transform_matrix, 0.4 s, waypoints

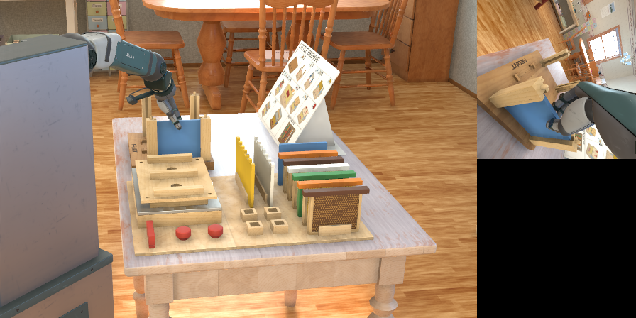R 253 -794 138, -30 -28 -91, 68 -74 0, 5, tips 15 37 125, 24 56 125, 7 57 125. Base. Camera -1012 681 804, 54 -76 -37, -81 -59 2
matrix: 0.673 0.677 -0.299 0.253 0.617 -0.736 -0.277 -0.794 -0.408 0.002 -0.913 0.138; gripper: 0.005; thumb: 0.015 0.037 0.125; index: 0.024 0.056 0.125; middle: 0.007 0.057 0.125
base: 0.000 0.000 0.000

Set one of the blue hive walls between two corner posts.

matrix: 0.673 0.677 -0.297 0.254 0.618 -0.736 -0.277 -0.794 -0.407 0.003 -0.914 0.138; gripper: 0.019; thumb: 0.015 0.029 0.124; index: 0.024 0.064 0.125; middle: 0.006 0.063 0.126
